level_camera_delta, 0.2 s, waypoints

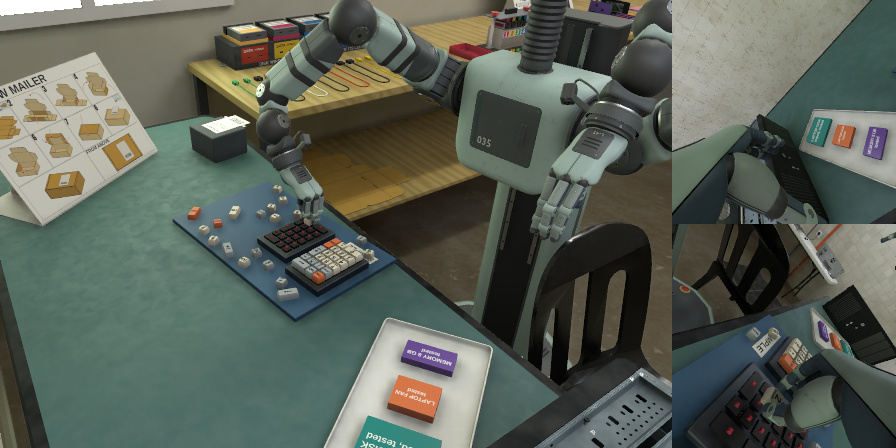R -46 621 979, -1 100 1, 68 1 -73, 6, tips 12 27 105, 13 54 106, 5 37 58, -8 34 51. L 299 377 609, 0 100 0, 74 0 67, 81, tips 13 10 103, 18 -89 104, 3 -89 105, -11 -90 102. Base. Camera 686, 1 55 84, 100 -2 0

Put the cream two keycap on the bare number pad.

R500503501500501500494t501506499i501494499m500500500r500500500 L500500500500500500500 B500500500
